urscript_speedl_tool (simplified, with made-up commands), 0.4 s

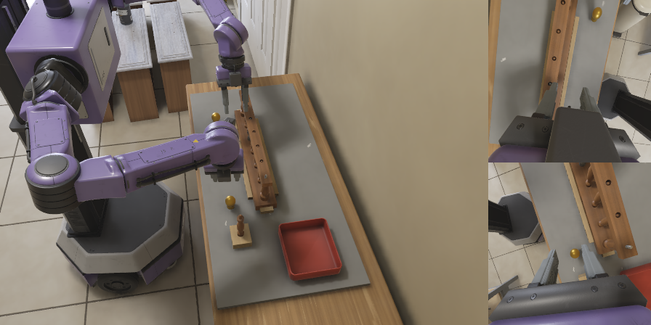R -48 855 709, 1 94 34, 100 -2 2, 46. L -25 821 938, 5 94 -34, -99 -1 -17, 46. Base. Camera 988, 0 75 66, 100 0 0

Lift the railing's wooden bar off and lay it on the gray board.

right: speedl(in_tool([0.025, -0.009, -0.029, -0.03, 0.28, 0.13]), a=5)
right: rq_move(130)
left: speedl(in_tool([0.056, -0.062, 0.034, 0.00, 0.16, 0.01]), a=5)
left: rq_move(131)
set_base([0.000, 0.000, 0.000])
